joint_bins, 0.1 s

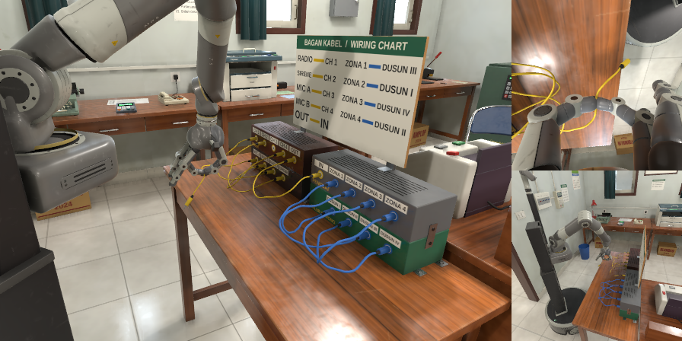R joints 52 52 49 118 -64 40 -115, 530 -52 72, 4 15 -99, -71 70 7, 0, tips 0 -11 158, 30 102 173, 0 7 160, -30 95 177. Torso joints 783. Base. Camera -349 -600 494, 86 36 -37, 39 -92 0

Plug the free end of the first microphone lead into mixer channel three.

124 134 123 125 124 125 127 0 128 128 128 128 126 129 128 128 128 128 128 128 128 128 128 128
